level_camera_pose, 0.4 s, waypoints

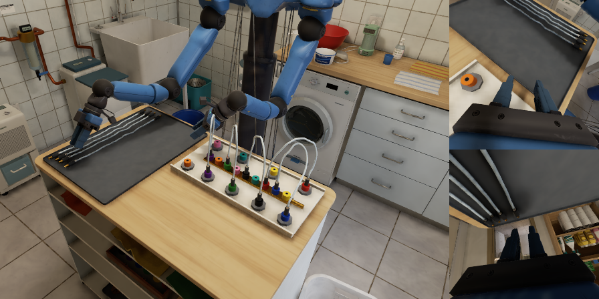R -509 727 979, -39 73 -56, 78 -7 -63, 21. L -81 731 1094, -70 71 7, 11 0 99, 44. Base. Camera 820, 3 60 80, 100 -5 0
R373682495461573444578493437021 L480683523430571507511500599044 B500500500

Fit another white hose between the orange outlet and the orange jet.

R368685493458571443580500440021 L479687524430571509512500599044
